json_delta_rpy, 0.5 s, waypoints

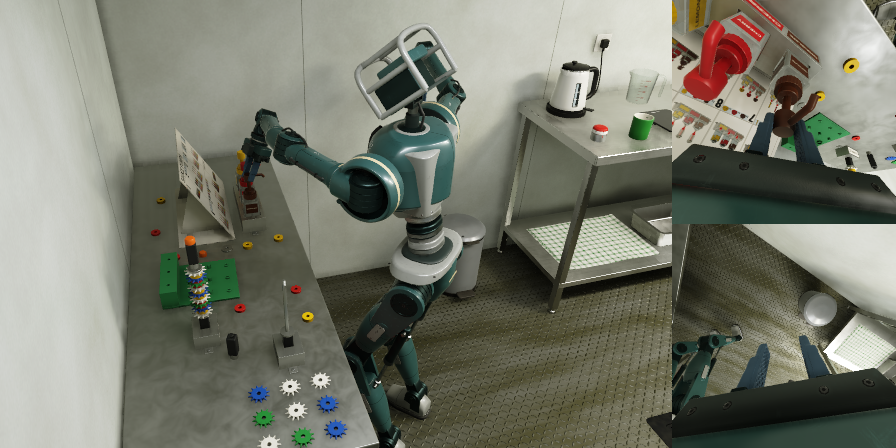R 301 -740 278, -2 0 -100, -1 -100 0, 42. L 609 32 202, 16 40 -90, -93 36 0, 29. Base. Camera -532 1360 1157, 42 -71 -56, -86 -51 0

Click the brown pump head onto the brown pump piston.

{"right": {"position": {"x": 0.2, "y": 0.1, "z": -0.2}}, "left": {"position": {"x": -0.5, "y": 0.1, "z": -15.6}, "rotation": {"roll": 0.0, "pitch": 0.2, "yaw": 0.0}, "grip": 0.16}}
